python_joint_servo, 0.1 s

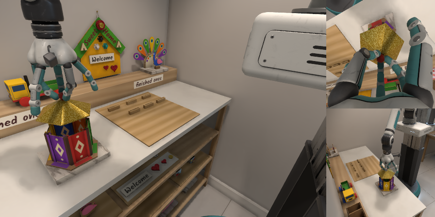R joints -23 48 91 0 41 19, 598 226 224, 0 0 -100, 100 6 0, 15, tips 0 -13 146, 89 -29 145, 9 13 146, -10 14 146, -89 -29 145. Torso joints 885. Base. Camera 138 480 435, 43 -78 -46, -86 -51 6
arm.servo_j([-0.396, 0.839, 1.595, -0.004, 0.709, 0.335])
arm.gripper.move(0.015)
arm.move_thumb(0.000, -0.013, 0.146)
arm.move_index(0.089, -0.029, 0.145)
arm.move_middle(0.009, 0.013, 0.146)
arm.move_ring(-0.010, 0.014, 0.146)
arm.move_little(-0.089, -0.029, 0.145)
torso.move(0.885)
base.move(0.000, 0.000, 0.000)

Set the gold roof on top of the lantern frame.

arm.servo_j([-0.399, 0.878, 1.579, 0.003, 0.681, 0.331])
arm.gripper.move(0.000)
arm.move_thumb(0.000, 0.002, 0.137)
arm.move_middle(0.000, 0.002, 0.138)
arm.move_ring(-0.001, 0.002, 0.138)
